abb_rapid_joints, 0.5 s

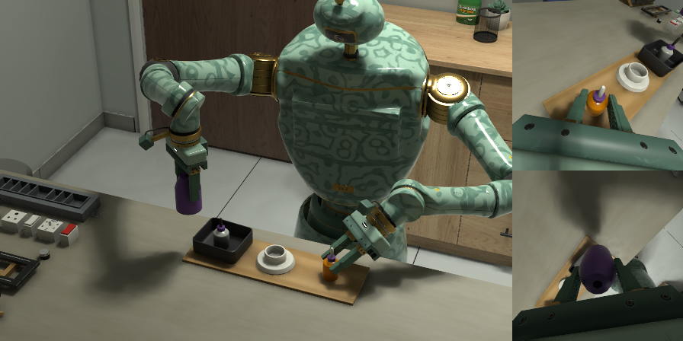R joints 128 39 -91 77 -125 130 -144, 617 -260 171, 1 0 -100, -69 -72 0, 56. L joints 85 44 -68 109 81 -53 24, 629 68 48, 49 -65 -58, -80 -59 0, 34. Torso joints 145. Camera 2053 340 1210, -80 -25 -54, -29 96 -1
T_ROB_R: MoveAbsJ [128.1,39.0,-91.3,77.4,-124.9,129.9,-143.6], vmax, fine, tool0;
T_ROB_R: g_MoveTo 55.6;
T_ROB_L: MoveAbsJ [84.6,44.0,-68.5,109.0,80.6,-52.7,23.5], vmax, fine, tool0;
T_ROB_L: g_MoveTo 34.1;
Set_torso [145.4];

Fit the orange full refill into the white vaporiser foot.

T_ROB_R: g_MoveTo 44.0;
T_ROB_L: MoveAbsJ [91.2,40.5,-67.9,109.4,83.9,-59.2,30.4], vmax, fine, tool0;
T_ROB_L: g_MoveTo 28.1;
